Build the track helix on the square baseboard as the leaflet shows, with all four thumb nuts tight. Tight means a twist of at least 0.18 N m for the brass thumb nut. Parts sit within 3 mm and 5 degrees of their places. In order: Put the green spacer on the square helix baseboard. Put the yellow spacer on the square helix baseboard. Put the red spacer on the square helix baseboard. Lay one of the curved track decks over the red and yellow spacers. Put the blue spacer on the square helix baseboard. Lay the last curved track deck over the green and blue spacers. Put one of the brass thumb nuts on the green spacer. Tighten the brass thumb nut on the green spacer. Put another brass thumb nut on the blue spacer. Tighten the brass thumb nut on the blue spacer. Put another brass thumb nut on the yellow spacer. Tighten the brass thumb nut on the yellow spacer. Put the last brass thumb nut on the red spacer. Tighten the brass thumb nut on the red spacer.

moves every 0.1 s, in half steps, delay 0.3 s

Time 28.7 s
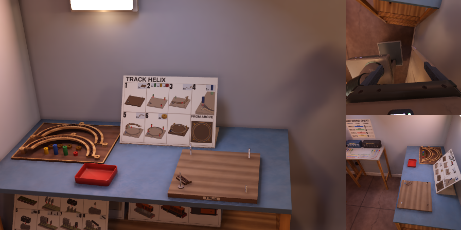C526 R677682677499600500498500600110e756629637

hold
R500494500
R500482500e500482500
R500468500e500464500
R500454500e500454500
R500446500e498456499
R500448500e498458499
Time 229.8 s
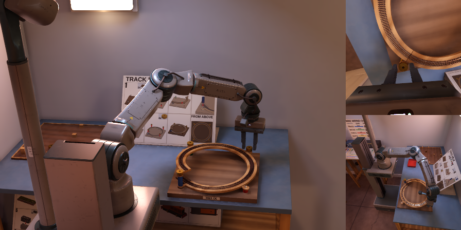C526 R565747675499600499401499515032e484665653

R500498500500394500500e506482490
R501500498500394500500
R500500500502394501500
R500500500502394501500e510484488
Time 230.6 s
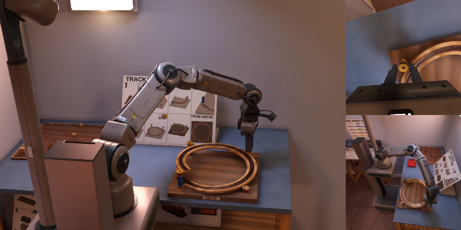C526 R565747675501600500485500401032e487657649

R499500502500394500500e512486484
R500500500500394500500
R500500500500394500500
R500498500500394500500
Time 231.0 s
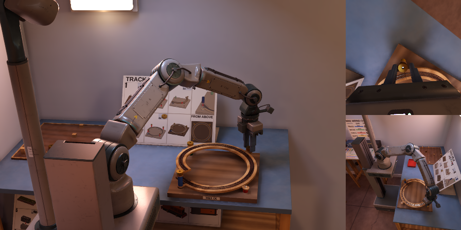C526 R565747675501600500560500420032e490653645

R500500500500394500500e514490483
R500500500500394500500
R500500500500394500500
R500498497500394500500
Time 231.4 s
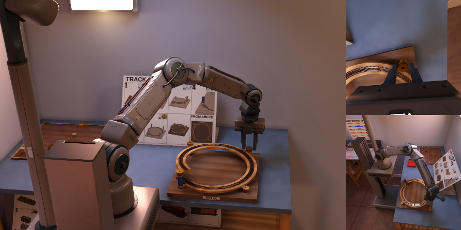C526 R565747675501600501599499486032e493651641

R498500499500394500500
R499500502500394500500e517492480
R500500500500394500500
R500500500502394501500
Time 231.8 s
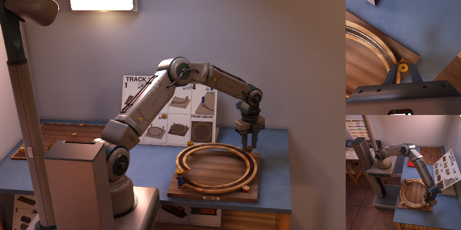C526 R565747675500600501580499560032e497648636

R500500500502394501500
R500500500500394500500
R500498500500416500500
R500498500500458500500
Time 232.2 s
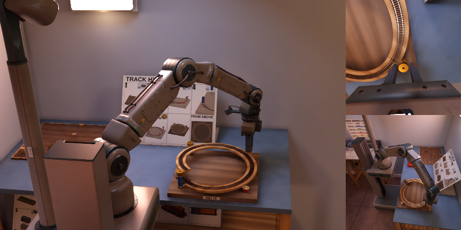C526 R565747675499600501513499599032e502647631

hold
hold
R500500500500502500486
hold
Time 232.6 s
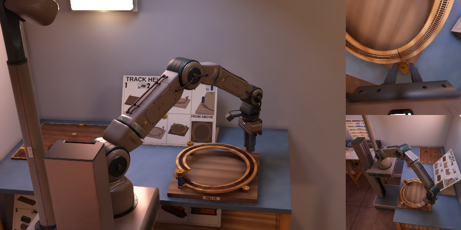C526 R565747675500600500465500594032e504647628

hold
hold
R500500500500524500500
R500500500500566500495
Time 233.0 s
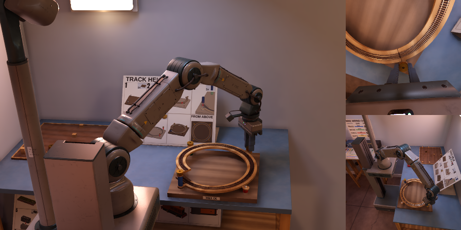C526 R565747675500600500466500594023e504647628

R500500500500596500500
R500500500500604500500
R500500500500606500500e479506527
R500500500498606499500
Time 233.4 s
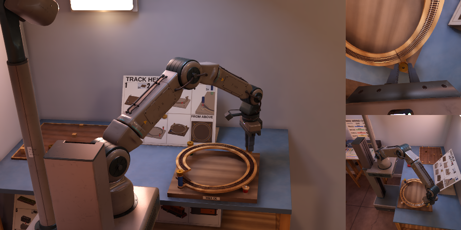C526 R565747675500600500497500600023e502647630

R500500500498606499500
R500500500498606499500
R500500500500606500500
R500500500500606500500
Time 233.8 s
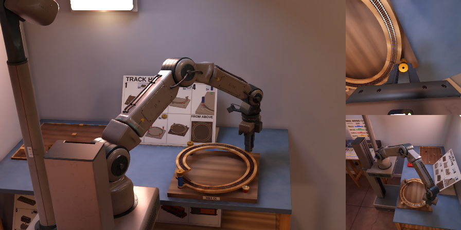C526 R565747675500600501569499573023e498648635

R500500500500606500500e482516527
R500500500500606500500
R500500500497606500500
R500500500497606500500
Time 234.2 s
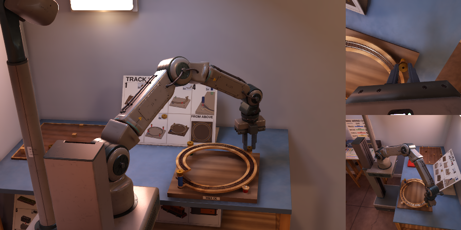C526 R565747675500600501600500503023e494650640

R500500500500606500500
R500500500498606499500
R500500500498608499500e483520522
R500500500498608499500
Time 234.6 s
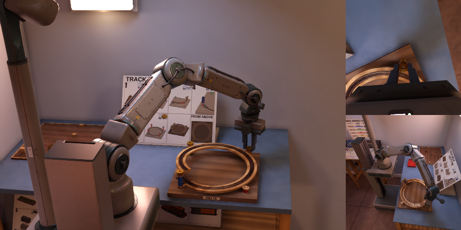C526 R565747675500600500573500431023e491653644

R500500500498606499500
R500500500498606499500
R500500500498606499500e487522518
R500498500498606499500
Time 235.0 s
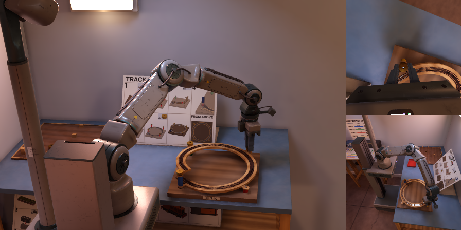C526 R565747675500600500502500400023e488657648

R500498500498606499500
R500498500498606499500
R500498500498606499500e491522513
R500498500500606500500
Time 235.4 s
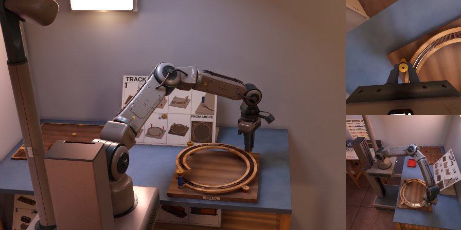C526 R565747675500600500431500428023e485661651

R500498500500608500500
R500498500500608500500e492522512
R500498500498584499500
R500498500498542499500
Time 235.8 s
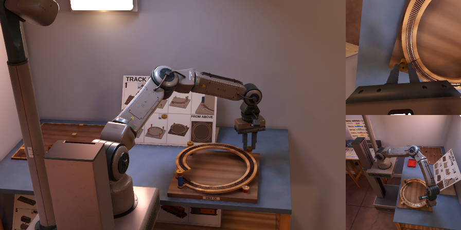C526 R565748675499600500400499498023e484665653

R498498499500514500500
hold
R498500499500502500493
R498500499500500500515
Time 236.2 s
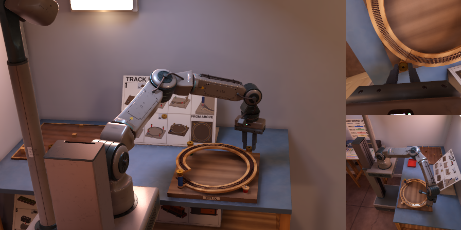C526 R565747676499600499410500544025e483667655

R498500499500500500511
hold
hold
hold
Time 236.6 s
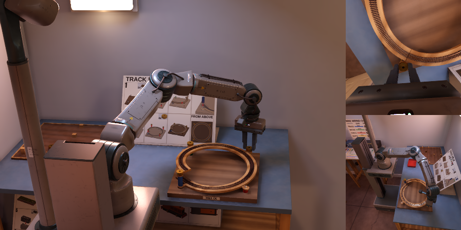C526 R565747675499600500410500544040e483667655

hold
R485476503500496500500
R464456508500488500500
R425458517500476500500
R392476523500468500500
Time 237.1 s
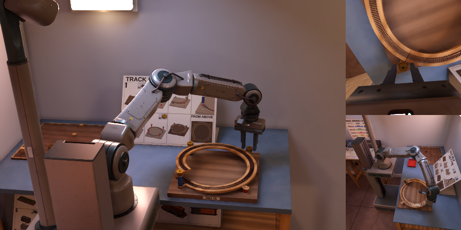C526 R564746675499600500410500543036e482666655

R376488527500464500500e391452516
R373494528500462500500
R374498529499462502500
R374500529499462502500
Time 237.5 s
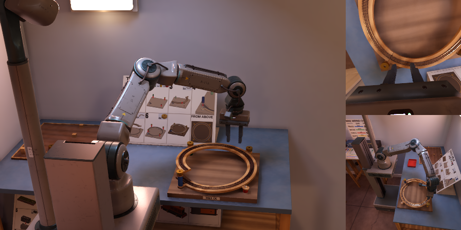C526 R543740680500600500403500523036e463655657

R374500529499462502500e402468491
R374500529500462500500e403472487
R374500529500464500500e409472480
R374500526499464502500e414474474
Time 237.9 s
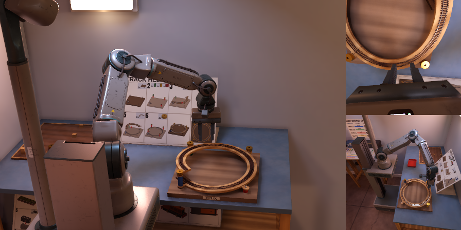C526 R516739685500600500400500495036e441646656

R376500527499462502500
R374500529500462500500
R376500527500464500500
R376498527499464502500e430490468
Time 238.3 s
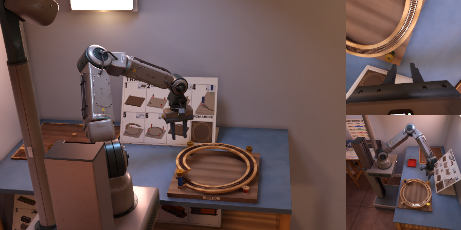C526 R489739691500600500405500468036e423641651

R376500527499462502500
R376500530500462500500
R376500530500464500500
R376500527500464500503
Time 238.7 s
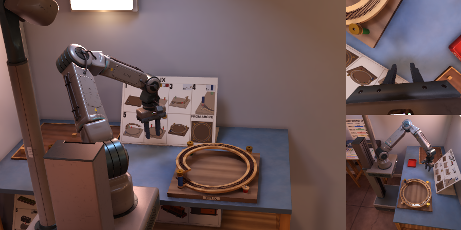C526 R462739696500600499418500443036e408638643

R376500527500462500500e447506473
R376500527500462500500e450512475
R376500530500464500500e456514480
R376500530500464503500e462516483
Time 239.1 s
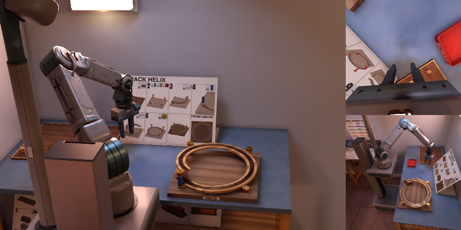C526 R435739702501600499437500422039e396637636

R374500529500462503500
R376500527500462500500
R374500529500462500500
R376502530500464500500
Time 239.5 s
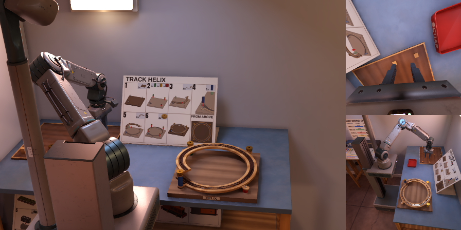C526 R408739708500600499461500408039e387641632

R377506529502464501500e470542504
R376514527502462501500e472550510
R379526527500462500500e479562519
R389538528499464502500e483574525
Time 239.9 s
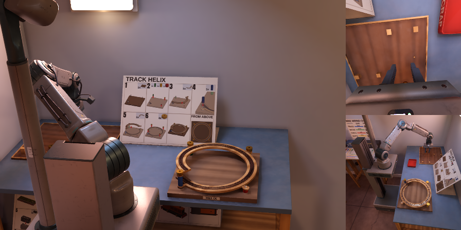C526 R381740713501600500487500401039e381648632

R419554520500470503500e489568525
R453558512502476501500
R482538506502486501500
R496514502
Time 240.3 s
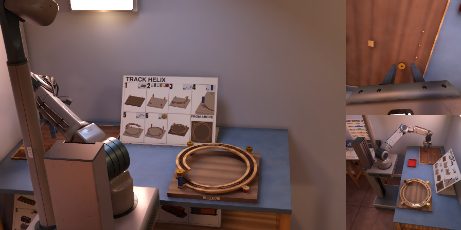C526 R358748718501600499513499401039e377663636

hold
hold
hold
R500512500
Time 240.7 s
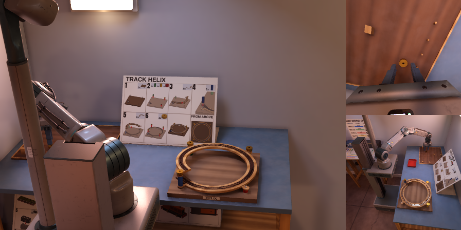C526 R355753718501600500520500402039e377667638

R500524500
R500530500
R500528500
R500518500
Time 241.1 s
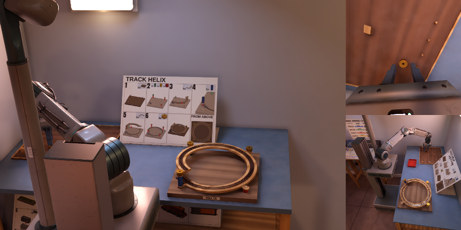C526 R355755718501600500520500402039e377668638

hold
hold
R501500498500498500461
hold
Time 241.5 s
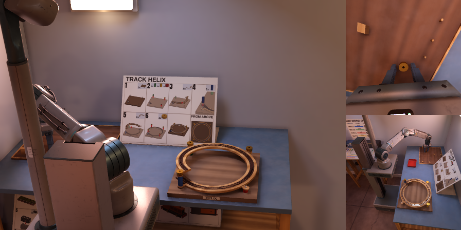C526 R355759718501600500520500402039e376670639

R500500500500500500500
hold
hold
hold
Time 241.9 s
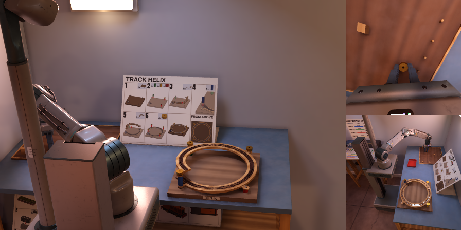C526 R355759718501600500520500402023e376670639

R504470498500492500500
R510438495500482500500
R531414482500472500500
R557412468500462500500
R581426456500458500500e520398459
R596448448498456499500e527406460
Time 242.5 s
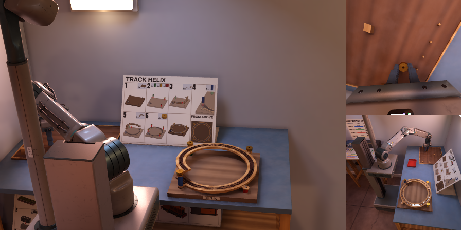C526 R357751718500600500529500404023e378661636

R604470444498456499500e534416466
R608484443498456499500
R609492441498458499500
R609496441498458499500
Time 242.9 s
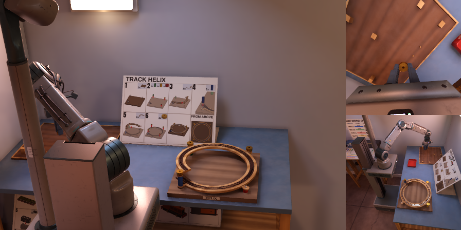C526 R374737709500600501557501418023e384640628

R609500441498458499500
R609500441500456500500
R608500443500456500500e563454486
R608498443498458499500e561460487
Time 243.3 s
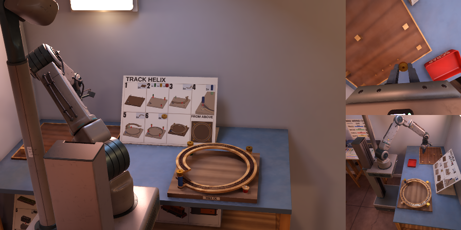C526 R398736697500600501580500440023e396625624

R606498441498458499500e566462488
R606500441499456502500e571464488
R609500441500456500500
R608500443498458499500
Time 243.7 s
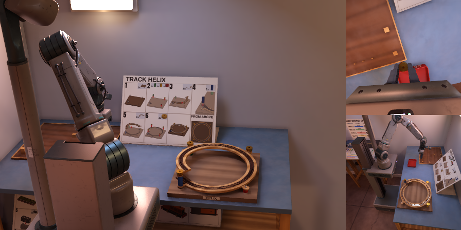C526 R421736685501600501595500468023e410616621

R606498441498458499500
R608498443500456500500
R608500443500456500500
R608500443500458500500
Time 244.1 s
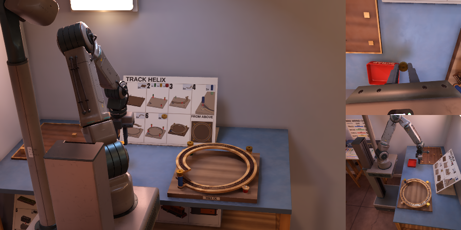C526 R445736673500600501600500499023e426610618

R607500444500458500500
R605500443500456500500e557494489
R606500441498456499500
R606500441498456499500
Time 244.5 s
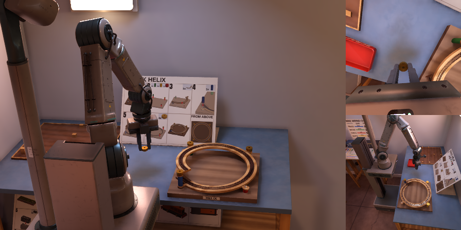C526 R468736661500600501595500531023e442607615

R608498443500456500500
R609498444500458500500
R607500444500458500500
R607500444501456498500
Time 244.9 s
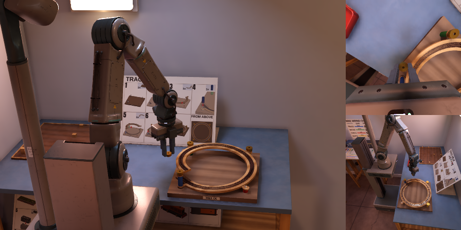C526 R492736649500600500580500560023e455606613

R608500443501456498500
R608500443500456500500e564518487
R607504444500456500500e566522488
R607508444500458500500
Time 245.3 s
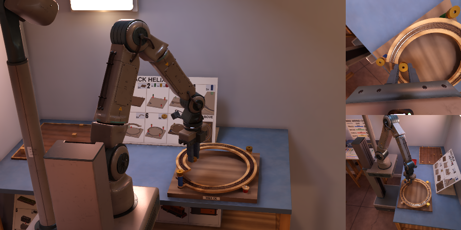C526 R515736637500600501557500582023e469609609

R605514443501458498500
R601522445501458498500
R578536459500464500500e576536468
R552542474500472500500e565532464
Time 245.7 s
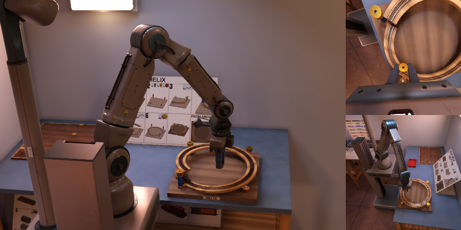C526 R538737625499600500529500596023e485614606

R525528487501484498500e537518476
Re511504491
R499500502
hold
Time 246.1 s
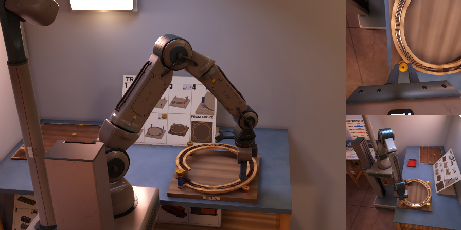C526 R554744617499600500505500600023e498620600

hold
R503506500
R504514498e512510495
R504520498e515510492
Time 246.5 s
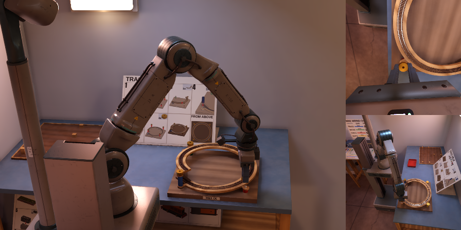C526 R554745617499600501504499600023e498620600

R501518498e515508492
R500518500e514508493
R500518500e511508494
Re507506495
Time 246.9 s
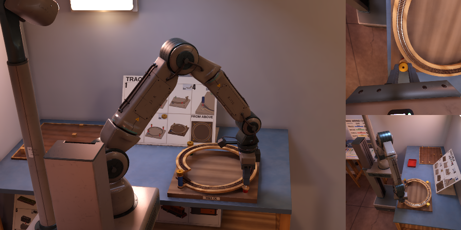C526 R554748617499600501504499600023e501622598

R500502500
hold
hold
R500502500498546499500
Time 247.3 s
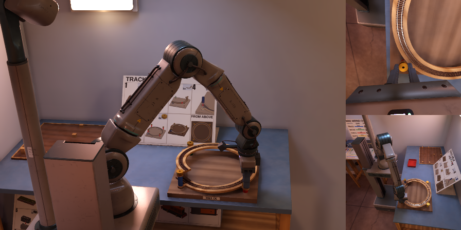C526 R554750617499600501504499600023e503624598

R500502500498594499500
R500502500498612499500
R500502500498614499500
R500502500499614502500
R500502500499614502500
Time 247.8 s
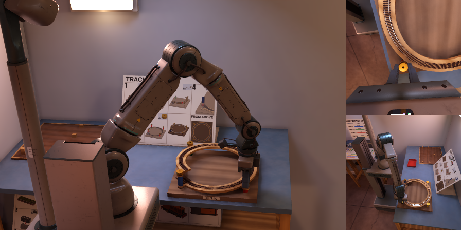C526 R554750617500600501546499589023e501624602

R500502500497614500500e482510551
R500502500497614500500
R499502502497614500500
R502502501500614500500
